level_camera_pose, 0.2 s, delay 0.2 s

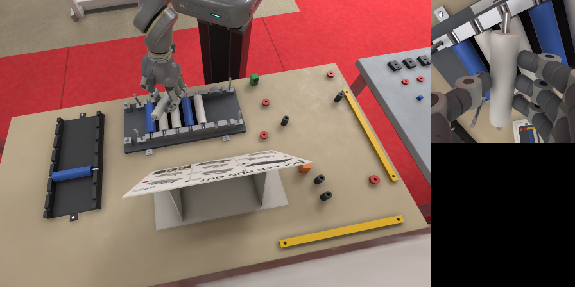R -193 617 473, -16 99 -6, 94 14 -31, 24, tips 0 -25 176, 30 23 178, 0 23 178, -30 23 178. Base. Camera 1594, -3 90 44, 100 3 0
R452654368484599494594514469024t500500500i500500500m500500500r500500500 B500500500

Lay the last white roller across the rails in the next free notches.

R480656373479598495598521499010t500518493i500491497m500491497r500490496
